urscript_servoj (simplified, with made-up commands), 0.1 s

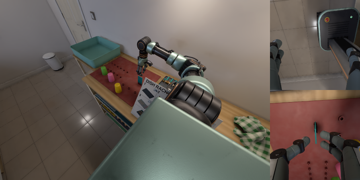R joints 8 70 93 70 -100 -86, 428 -551 1020, 0 0 -100, 1 100 0, 20, tips 0 -19 145, 12 18 147, -12 18 147. L joints -50 14 133 11 -85 90, 144 259 788, -5 -4 -100, -16 -99 4, 126, tips 0 75 145, 12 -74 147, -12 -74 147. Torso joints 766. Base. Head -50 51. Camera 96 -60 1522, 40 -48 -78, -77 -64 0
right: servoj([0.1469, 1.2219, 1.6309, 1.2266, -1.7380, -1.5004])
right: rq_move(215)
right: set_thumb([0.000, -0.019, 0.145])
right: set_index([0.012, 0.018, 0.147])
right: set_middle([-0.012, 0.018, 0.147])
left: servoj([-0.8705, 0.2411, 2.3234, 0.2003, -1.4839, 1.5744])
left: rq_move(0)
left: set_thumb([0.000, 0.075, 0.145])
left: set_index([0.012, -0.074, 0.147])
left: set_middle([-0.012, -0.074, 0.147])
set_torso([0.766])
set_base([0.000, 0.000, 0.0000])
set_head([-0.8793, 0.8894])

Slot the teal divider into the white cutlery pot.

right: servoj([0.1384, 1.2319, 1.6353, 1.2372, -1.7291, -1.4963])
right: set_index([0.012, 0.018, 0.146])
right: set_middle([-0.012, 0.018, 0.146])
left: servoj([-0.8737, 0.2423, 2.3245, 0.2005, -1.4815, 1.5754])
set_head([-0.8780, 0.8893])
